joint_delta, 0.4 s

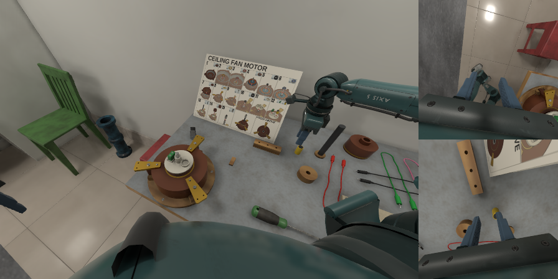R joints 100 84 -111 98 -90 79 -31, 393 -480 94, 0 0 -100, 71 -70 -1, 33. L joints 112 82 -107 129 -85 92 -88, 330 330 182, 0 0 -100, 71 -70 0, 46. Torso joints 403. Base. Head -18 46. Camera 106 -26 513, 66 -22 -72, -32 -95 0

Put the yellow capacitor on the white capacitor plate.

R463504489450503452446500 B500500500
